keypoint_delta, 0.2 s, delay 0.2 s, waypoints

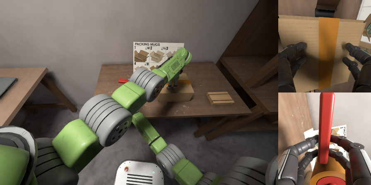R -56 581 553, -6 6 100, 9 -99 6, 15, tips 19 -15 146, 18 16 146, -18 13 144, -18 -18 147. L 220 568 546, -1 97 25, -5 -25 97, 85, tips 19 51 146, 18 -50 147, -18 -53 146, -18 51 146. Base. Head 5 52. Camera 710, 0 79 61, 100 0 0

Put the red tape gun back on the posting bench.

R518468500496482501501514499t499530482i499460475m500465478r500546470 L491376498499498507498503499t500500500i500499500m500501500r500500500 B500500500 E500500
